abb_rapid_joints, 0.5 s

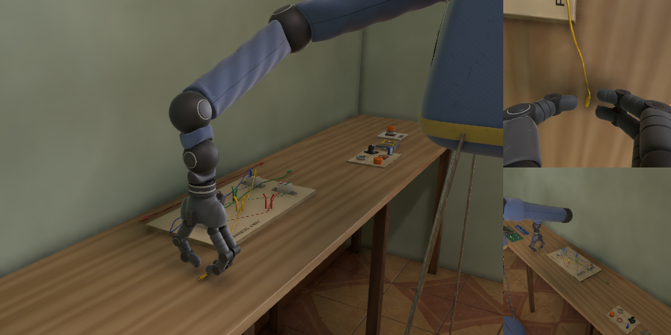R joints 74 0 -109 87 -70 -16 -4, 601 197 24, -1 0 -100, -100 -2 1, 28, tips 0 -26 159, 15 24 160, -15 24 160. Torso joints 899. Base. Camera -66 1033 604, 52 -80 -31, -84 -54 0
MoveAbsJ [73.5,0.4,-109.4,87.4,-69.6,-15.6,-4.0], vmax, fine, tool0;
g_MoveTo 27.5;
Set_thumb [0.0,-25.8,159.0];
Set_index [15.2,23.9,159.8];
Set_middle [-15.2,24.5,160.0];
Set_torso [898.7];
Set_base [0.0,0.0,0.0];

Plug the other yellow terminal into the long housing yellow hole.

MoveAbsJ [71.5,0.0,-109.9,85.2,-68.4,-16.8,-2.7], vmax, fine, tool0;
g_MoveTo 27.4;
Set_thumb [0.0,-25.7,159.0];
Set_index [15.2,24.2,160.0];
Set_middle [-15.2,24.2,160.1];
Set_base [-0.1,0.0,0.0];
